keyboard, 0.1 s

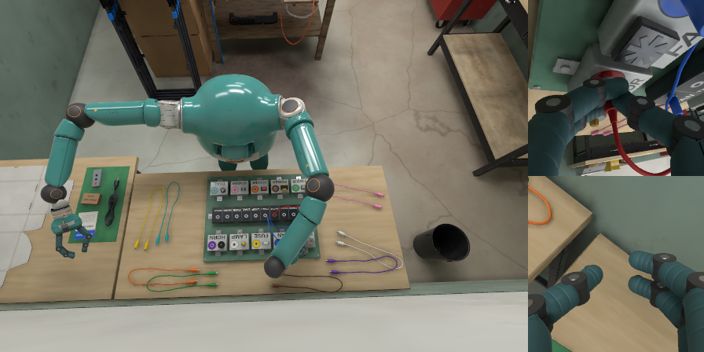R -714 984 95, 18 58 -79, -75 -44 -49, 21, tips 0 -20 146, 12 19 147, -12 18 146. L 135 1065 137, 45 78 44, -49 -20 85, 0, tips 0 5 142, 12 2 144, -12 -15 148. Base. Camera 1951, -1 93 38, 100 1 0

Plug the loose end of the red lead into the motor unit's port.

-
